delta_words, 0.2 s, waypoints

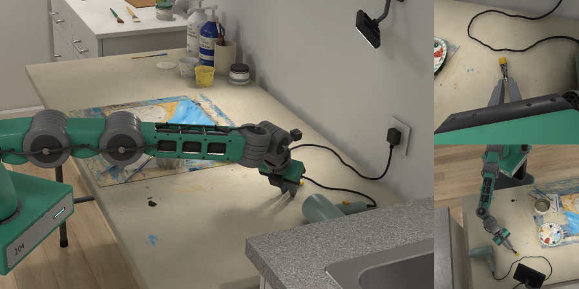R 228 975 1674, 28 82 50, 87 0 -49, 14. Camera 994, 2 45 89, 100 -4 0

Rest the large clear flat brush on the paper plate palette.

R left 6 up 25 away 9 tipaway 0 close 3
